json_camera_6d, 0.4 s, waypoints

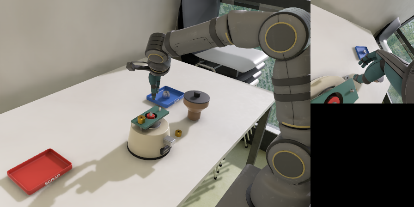R -3 -35 935, -6 87 49, 10 -48 87, 31, tips 12 18 104, 20 62 105, 6 61 105. Base. Camera 1334, 6 -86 -50
{"arm": {"position": [-0.003, -0.035, 0.935], "rotation": [-0.993, -0.102, 0.062, 0.104, -0.484, 0.869], "gripper": 0.031, "thumb": [0.012, 0.018, 0.104], "index": [0.020, 0.062, 0.105], "middle": [0.006, 0.061, 0.105]}, "base": [0.000, 0.000, 0.000]}

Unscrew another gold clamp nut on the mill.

{"arm": {"position": [-0.036, -0.007, 0.883], "rotation": [-0.525, -0.455, 0.719, 0.849, -0.223, 0.479], "gripper": 0.032, "thumb": [0.012, 0.018, 0.104], "index": [0.020, 0.061, 0.106], "middle": [0.006, 0.061, 0.105]}, "base": [0.000, 0.000, 0.000]}
